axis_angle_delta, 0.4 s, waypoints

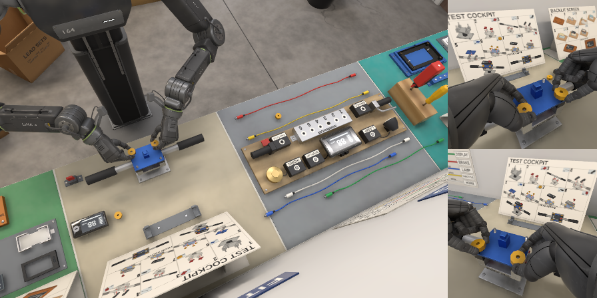R 447 -38 123, 1 60 -80, 100 -2 0, 9, tips 10 25 104, 13 54 105, 5 38 53, -8 35 47, -18 35 43. L 449 44 123, -8 -60 -80, -99 13 0, 8, tips 17 -25 104, 14 -53 105, 6 -38 52, -8 -36 47, -18 -35 43. Base. Camera 869 12 1015, -32 25 -92, 43 90 9

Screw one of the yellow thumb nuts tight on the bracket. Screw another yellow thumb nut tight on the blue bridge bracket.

right position: -0.1 0.0 -0.1; rotation: 0.00 0.01 -1.00 18.8; gripper: 0.0; thumb: 0.7 2.7 -1.1; index: 0.6 -2.9 -1.4; middle: 0.0 0.0 0.0; ring: 0.0 0.1 0.0; little: 0.0 0.0 0.0
left position: -0.1 0.0 0.1; rotation: 0.00 0.01 -1.00 19.3; gripper: 0.0; thumb: -0.6 -2.7 -1.2; index: 0.4 2.7 -1.3; middle: 0.0 0.0 0.0; ring: 0.0 0.0 0.0; little: 0.0 0.0 0.0
base: 0.0 0.0 0.0
